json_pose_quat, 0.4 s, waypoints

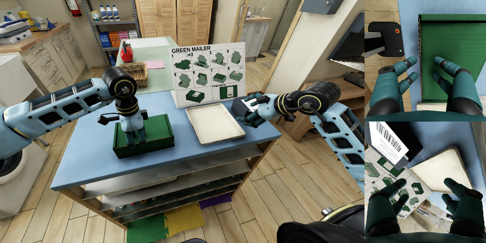R 470 -375 1003, 69 15 -71, -63 61 -48, 71, tips 18 -44 131, 19 44 131, -19 44 131, -19 -44 131. L 472 50 962, 0 1 -100, 100 1 0, 30, tips 19 23 131, 19 -23 131, -19 -23 131, -19 22 130. Base. Camera 131 -23 1350, 70 -18 -69, -25 -97 0
{"right": {"position": [0.470, -0.375, 1.003], "rotation": [0.369, -0.428, 0.819, -0.100], "gripper": 0.071, "thumb": [0.018, -0.044, 0.131], "index": [0.019, 0.044, 0.131], "middle": [-0.019, 0.044, 0.131], "ring": [-0.019, -0.044, 0.131]}, "left": {"position": [0.472, 0.050, 0.962], "rotation": [0.001, -0.704, -0.710, -0.004], "gripper": 0.030, "thumb": [0.019, 0.023, 0.131], "index": [0.019, -0.023, 0.131], "middle": [-0.019, -0.023, 0.131], "ring": [-0.019, 0.022, 0.130]}, "base": [0.000, 0.000, 0.000]}

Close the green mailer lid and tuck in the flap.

{"right": {"position": [0.446, -0.459, 0.976], "rotation": [0.429, -0.541, 0.626, -0.362]}, "left": {"position": [0.473, 0.051, 0.958], "rotation": [0.002, -0.704, -0.710, -0.003], "gripper": 0.035, "thumb": [0.019, 0.026, 0.131], "index": [0.019, -0.024, 0.132], "middle": [-0.019, -0.024, 0.131], "ring": [-0.019, 0.028, 0.131]}}
